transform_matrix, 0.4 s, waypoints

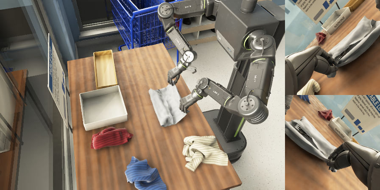R 390 -31 889, 1 1 -100, 100 5 1, 0, tips 13 31 105, 18 44 105, 4 43 105, -11 39 102, -23 40 92. L 392 166 882, 1 0 -100, -100 5 -1, 0, tips 13 -31 105, 18 -44 106, 3 -44 106, -10 -38 102, -23 -40 92. Base. Camera 789 919 1906, -14 -66 -74, -97 24 -3
right matrix: -0.055 0.998 0.011 0.390 0.998 0.055 0.005 -0.031 0.005 0.012 -1.000 0.889; gripper: 0.000; thumb: 0.013 0.031 0.105; index: 0.018 0.044 0.105; middle: 0.004 0.043 0.105; ring: -0.011 0.039 0.102; little: -0.023 0.040 0.092
left matrix: -0.050 -0.999 0.013 0.392 -0.999 0.050 -0.001 0.166 0.001 -0.013 -1.000 0.882; gripper: 0.000; thumb: 0.013 -0.031 0.105; index: 0.018 -0.044 0.106; middle: 0.003 -0.044 0.106; ring: -0.010 -0.038 0.102; little: -0.023 -0.040 0.092
base: 0.000 0.000 0.000

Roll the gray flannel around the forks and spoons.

right matrix: -0.060 0.998 0.016 0.421 0.998 0.060 0.006 -0.033 0.005 0.017 -1.000 0.914; thumb: 0.013 0.034 0.104; index: 0.017 0.042 0.104; middle: 0.004 0.042 0.104; little: -0.023 0.041 0.092
left matrix: -0.056 -0.998 0.012 0.418 -0.998 0.056 0.000 0.165 -0.001 -0.011 -1.000 0.902; thumb: 0.013 -0.033 0.104; index: 0.018 -0.042 0.105; middle: 0.004 -0.043 0.104; ring: -0.010 -0.039 0.102; little: -0.023 -0.041 0.092
